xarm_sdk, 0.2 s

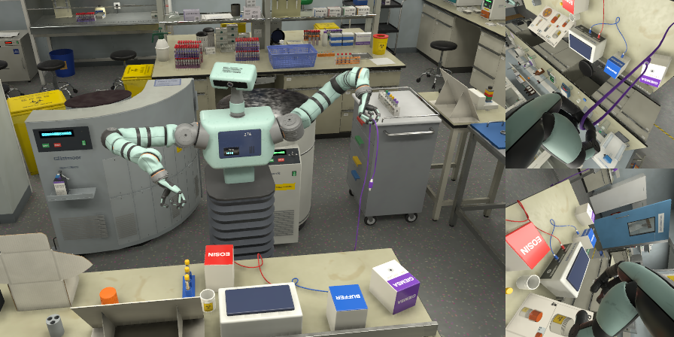R 416 -301 399, 45 -16 -88, 34 94 0, 19, tips 14 17 90, 14 62 92, 5 36 62. L 332 504 663, 68 61 -40, -45 78 43, 0, tips 13 -37 91, 16 -42 92, 6 -38 52. Base. Camera 1919 -198 1427, -86 12 -50, 14 99 -1
right.set_servo_cartesian([415.7, -300.6, 399.2, 179.8, 28.4, 160.2])
right.set_gripper_position(200)
right.move_thumb(14.2, 17.5, 90.4)
right.move_index(13.6, 61.6, 91.6)
right.move_middle(5.3, 36.5, 62.4)
left.set_servo_cartesian([331.8, 503.7, 663.1, 133.3, 54.0, 169.2])
left.set_gripper_position(0)
left.move_thumb(13.1, -36.5, 91.0)
left.move_index(16.0, -42.5, 92.1)
left.move_middle(5.7, -37.9, 52.3)
base.move(0.0, 0.0, 0.0)

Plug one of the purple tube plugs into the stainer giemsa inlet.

right.set_servo_cartesian([416.4, -299.9, 399.4, 179.8, 28.3, 160.2])
right.move_thumb(14.2, 17.4, 90.4)
right.move_index(13.5, 61.9, 91.6)
left.set_servo_cartesian([311.9, 504.0, 687.4, 131.8, 60.3, 170.4])
left.move_thumb(19.1, -59.1, 71.8)
left.move_index(22.0, -20.8, 72.5)
left.move_middle(5.7, -38.4, 52.2)
base.move(0.1, -0.2, 0.0)
